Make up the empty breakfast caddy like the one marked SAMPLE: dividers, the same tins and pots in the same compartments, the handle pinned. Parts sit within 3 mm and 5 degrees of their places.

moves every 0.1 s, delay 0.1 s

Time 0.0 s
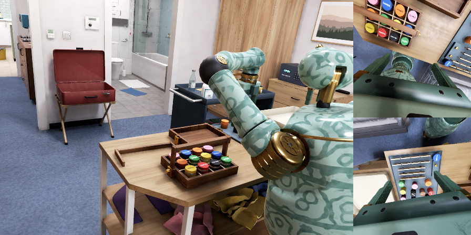C521 R674586565500600500423500437110e719532508 L575589515500600500577500564110e531539458

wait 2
R501501500500500501500
R503504500500500503500
R505507500500499505500
R506509501499499506500 L501499499
R505512501499498507500e515522502
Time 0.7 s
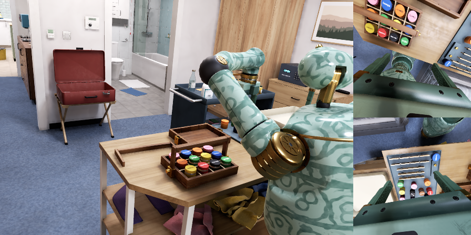C521 R675588565495600500423496436110e722535508 L575589515500600500577500564110e531539458

R503516502499497509500e518528503
R501519502499496511500e517532505
R497521503499495511500e516535507
R490523503499493512500e513538511
R483524504499490512500e509540515
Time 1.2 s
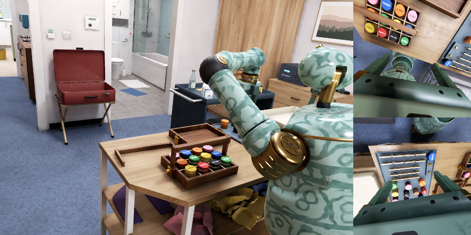C521 R675598567476597496430480431110e731550510 L575589515500600500577500564110e531539458

R476524505500488511500e504541521
R469522505501486511500e500539523
R463518503502484510500e494537527
R457514502504482509500e488531530
R453509502505481507500e484524532
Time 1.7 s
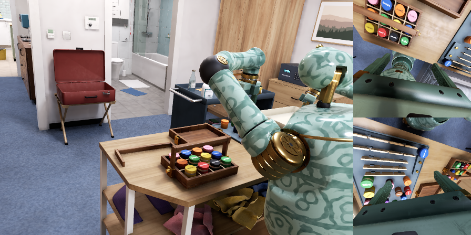C521 R659610568459590487456468416110e731572522 L575589515500600500577500564110e531539458

R452504501506480506500e479517534
R452499500508479504500
R456497499510480501500
R461495499512480498500e472495528 Le500501500
R467494500513481495500e473486525
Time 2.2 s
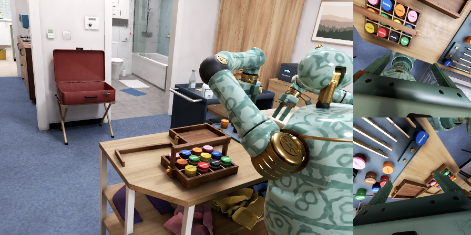C521 R633611568459590483493479403110e718580540 L575589515500600500577500564110e531539458

R471491502515482493500e472478522 Le500499500
R477490502514484491500e474476517 Le501499500
R484489504514487491500e478476511
R489488505513489492500e480476508
R492487505512491492500e485476504
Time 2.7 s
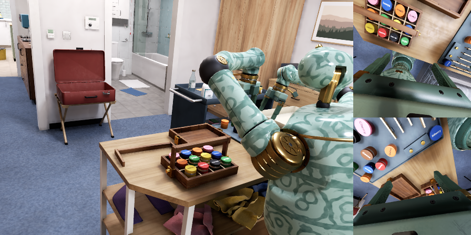C521 R621607569475597498522503402110e704570550 L575589515500600500577500564110e531539458

R495488506511493492500e487477502
R497489506510495493500e490480500
R499491505508496495500e492484499
R500493503505497496500
R500495502503498498500
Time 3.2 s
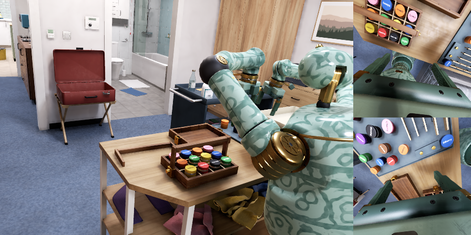C521 R619601572486598513534517408110e697558550 L575589515500600500577500564110e531539458

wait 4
R500499499
hold
hold
R500499499
B500501499
B499504496
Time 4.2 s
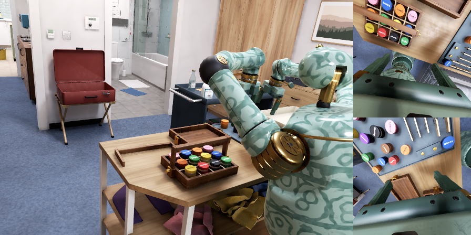C521 R619600572487598515535519408110e696557550 L575589515500600500577500564110e531539458

B497509492
R500499498 B496513488
B495516485
B494520482
B493524478
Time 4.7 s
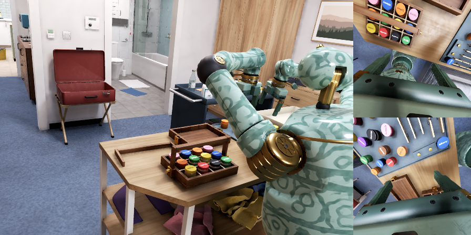C521 R621600567488598515532519407110e698557543 L575589512500600500579500561110e529539457

B493527474
B492530472
B491534469
B490538466
B489541463
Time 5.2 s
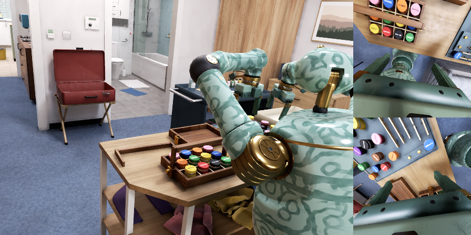C521 R626600554489598517522519404110e699557524 L574589504500600500585500552110e523539454

B488543460
B488546457
B488549455
B487551453
B486553451
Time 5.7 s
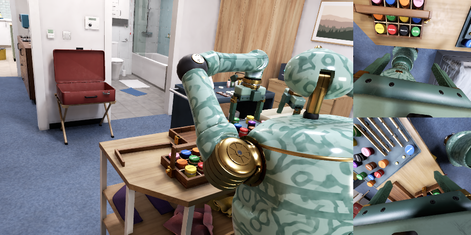C521 R630600533492598518506519402110e698557492 L571589491500600500593500538110e513539451

B486556449
B486558447
B485559446
B485560444
B485561444
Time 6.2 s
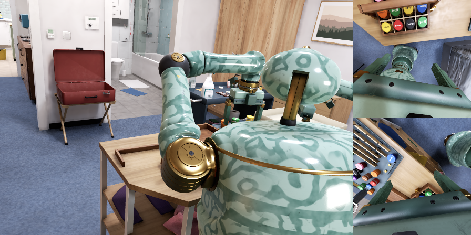C521 R630600507496598519487519403110e689557453 L564589477500600500598500519110e500539449

B485563443
B484563442
B484564441
B484564441
B485564442
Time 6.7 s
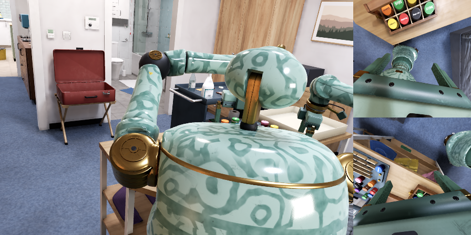C521 R625600478500598520466519408110e671557413 L554589463500600500600500497110e485539450

B485563442
B484563442
B484561444
B485561444
B486560445
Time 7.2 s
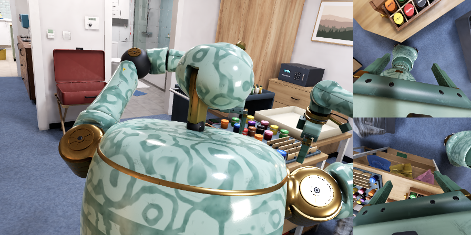C521 R613600451504598519447519417110e644557378 L541589452500600500597500476110e471539454

B486559446
B486556449
B486554450
B486552452
B487550454
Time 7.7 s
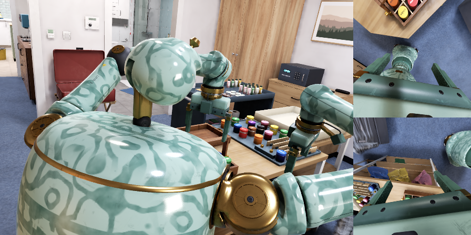C521 R598600429508598518431519430110e614557352 L528589445500600500590500457110e459539461

B488547457
B488545459
B489542461
B490539464
B490535467
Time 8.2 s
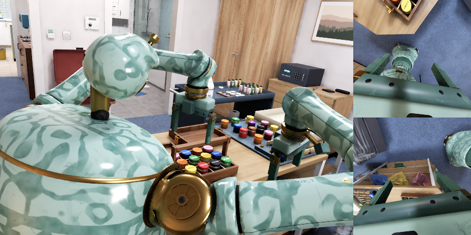C521 R583600415511598517421519441110e586557335 L516589441500600500582500443110e450539468

B491532471
B492528474
B493525477
L500500500 B494522480
B495518483
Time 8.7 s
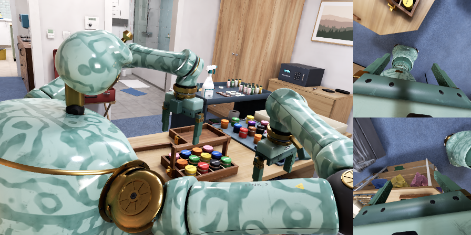C521 R572600406513598515416519450110e565557326 L508589439500600500576500435110e445539473

B496514487
B497510491
B498506494
hold
B500502498
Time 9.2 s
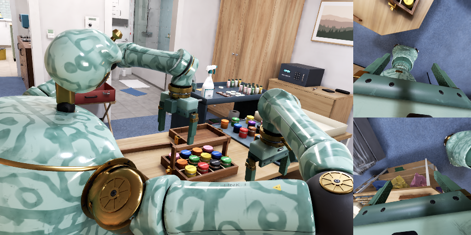C521 R568600404513598515414519453110e557557323 L505589439500600500574500432110e443539475

B499504497
B498507494
B497510491
B496513487
B495516485
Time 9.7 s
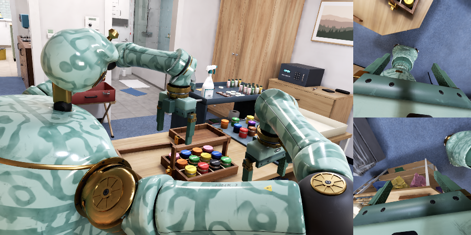C521 R566600402513598515413519455110e553557322 L504589439500600500572500431110e443539476

B494519483
B494522480
B493524477
B492527475
B491530472
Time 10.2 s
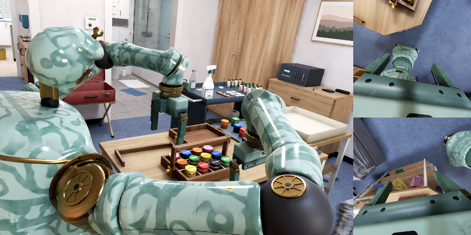C521 R557600397514598513410519461110e539557319 L498589438500600500567500425110e440539480

B491533470
B491535468
B490537465
B489540463
B488542461
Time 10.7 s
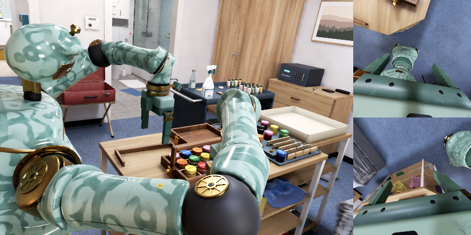C521 R542600391516598512406519473110e516557315 L488589439500600500557500418110e436539487

B488544459
B487547456
B487549454
B487551453
B486553452
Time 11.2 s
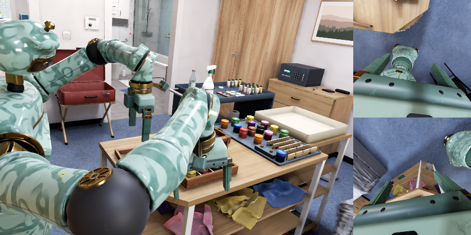C521 R521600384518598509402519488110e484557314 L476589441500600500543500410110e432539496

B485554450
B486555449
B486557447
B485559446
B484560445
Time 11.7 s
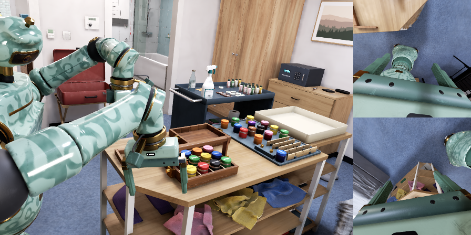C521 R495600382519598505402519507110e446557320 L462589446500600500525500403110e429539509

B484561444
B484561443
B484562442
B484564441
B484564441
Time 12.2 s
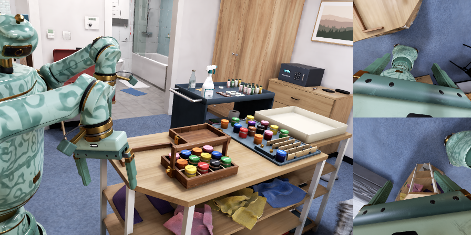C521 R466600385520598501406519528110e405557335 L447589455500600500504500400110e429539523

B484564441
B484564441
B483565440
B483564441
B484564441
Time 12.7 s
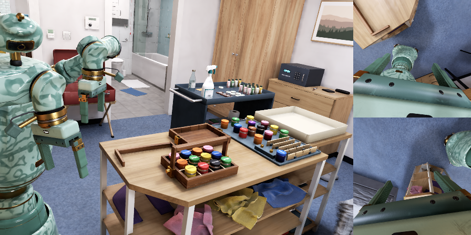C521 R437600395520598497414519548110e367557360 L434589467500600500481500402110e432539538

B484565441
B484564442
B484563442
B484562442
B484561443
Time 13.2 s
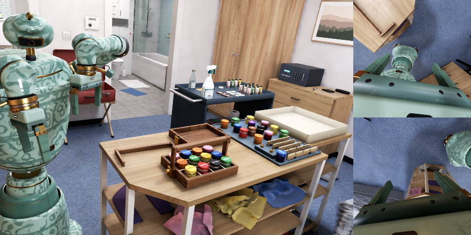C521 R412600411518598493427519566110e335557392 L425589482500600500460500408110e438539551

B485560445
B485560445
B485558446
B485556448
B485555450
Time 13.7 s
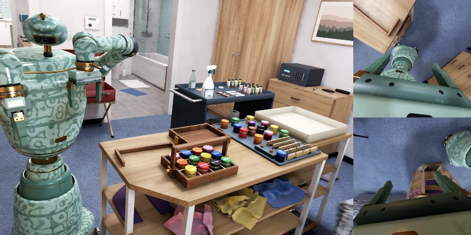C521 R392600431516598489443519580110e313557429 L419589498500600500442500419110e447539562

B486554451
B487552452
B487550454
B487548455
B487546457
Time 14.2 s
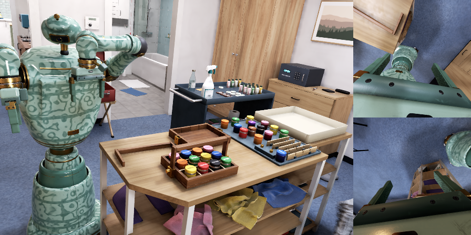C521 R378600451514598486458519589110e300557464 L417589512500600500428500430110e456539571

B488543460
B489541462
B490539464
B490537466
B490534468
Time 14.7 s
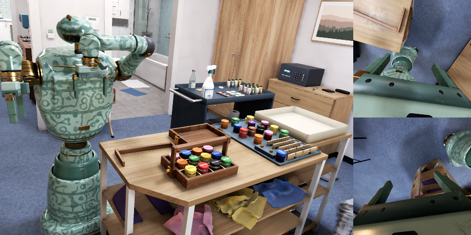C521 R370600469512598484471519594110e294557494 L417589523500600500419500442110e465539576

B491531471
B492529473
B493526476
B493523478
B494520481
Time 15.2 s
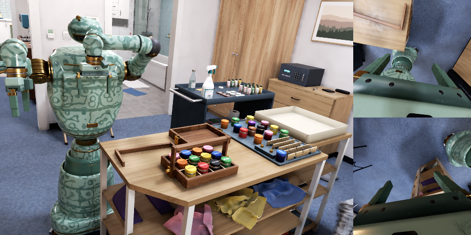C521 R366600482510598483481519596110e293557516 L419589531500600500413500450110e471539579

B495518484
B496515487
B496512489
B497509491
B498506494
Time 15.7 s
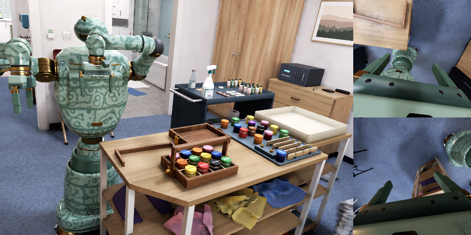C521 R364600489509598483486519597110e293557528 L420589535500600500411500455110e475539580

hold
hold
hold
hold
hold
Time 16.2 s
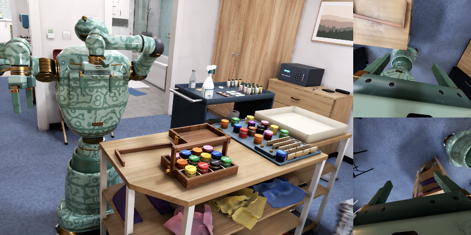C521 R364600490509598483487519597110e293557530 L419589536500600500410500456110e476539580

hold
B499503497
B496508492
B493515487
B491520482
B489525476
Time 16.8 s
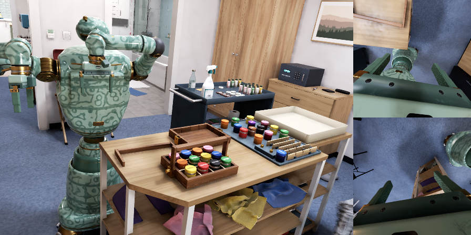C521 R363600493509598483489518598110e293557534 L419589538500600500409500458110e477539581

B487530472
B485535468
B484540463
B482544459
B480547456
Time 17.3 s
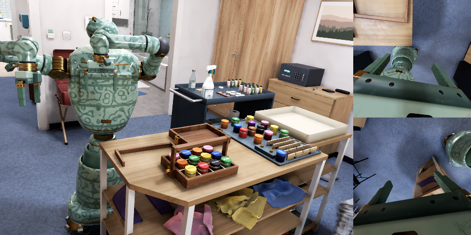C521 R360600510507598481500519598110e295557559 L421589548500600500405500468110e483539585

B480550455
B479553452
B478555449
B477556448
B477556448
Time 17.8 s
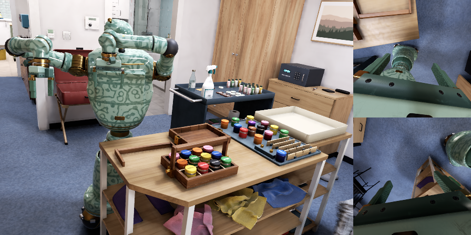C521 R360600538503598481517519597110e304557597 L427589565500600500401500485110e494539590

B477557448
B477557448
B478556449
B478554451
B479551453
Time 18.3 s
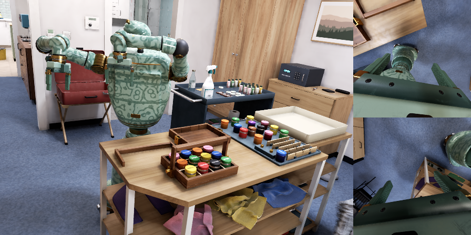C521 R365600569499598480536519591110e322557637 L436589582500600500400500505110e507539593

B480549454
B481546457
B482542461
B484537466
B486533469
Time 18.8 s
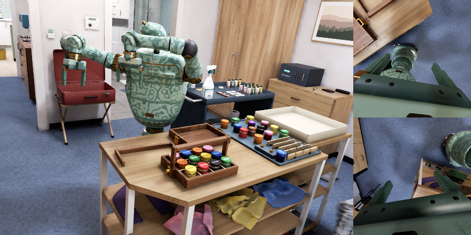C521 R374600593496598481551519584110e343557668 L446589594500600500402500521110e518539594

B488529474
B490524478
B492517484
B495512489
B497506494
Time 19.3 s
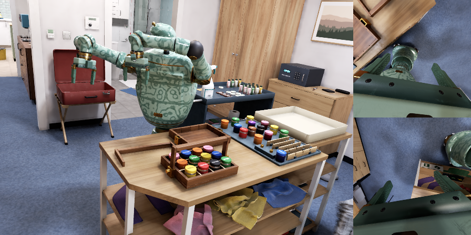C521 R381600606494598481558519579110e357557683 L453589600500600500405500530110e524539593

hold
hold
hold
hold
hold
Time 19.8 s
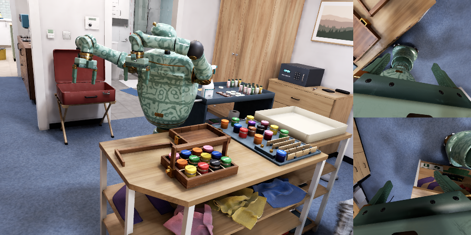C521 R381600607494598481559519578110e359557685 L453589601500600500405500531110e525539593

L511502496499501500500
L522505491499502500500
L535507485498503501500
L544509480497504501500
L552511477497505501500
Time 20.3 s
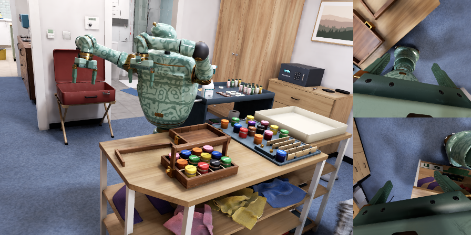C521 R381600607494598481559519579110e359557685 L462591598499600498406500534110e534540590

L556512476497506500500
L558513475497506500500e558521491
L558513475497506500500e558524496
L558513476497506500500e560525502
L559513477497506499500
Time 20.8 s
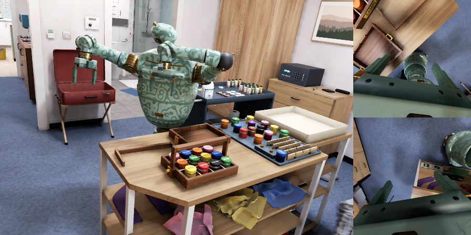C521 R381600607494598481559519579110e359557685 L491598586497600493410500544110e565550586

L559512478497505498500
L560513479497505498460
L560513480498506498460
L561513482498506497460
L562513483498506497460
